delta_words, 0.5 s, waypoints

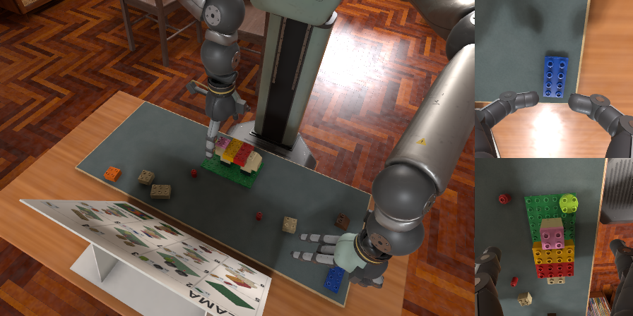R -11 556 490, 3 100 1, 44 -2 90, 126, tips 0 -73 146, 23 101 131, 0 73 146, -23 102 129. L 256 631 168, -1 100 0, 87 0 -50, 30, tips 0 25 129, 23 -103 129, 0 -23 130, -23 -102 130. Base. Camera 688, 4 80 59, 100 -5 0

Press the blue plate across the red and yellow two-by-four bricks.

R left 43 up 7 near 9 ccw 1 close 5t500504499i500502498m500494501r500501500 L left 1 down 20 near 1 close 1t500500500i500500500m500501500r500498499 B500500500
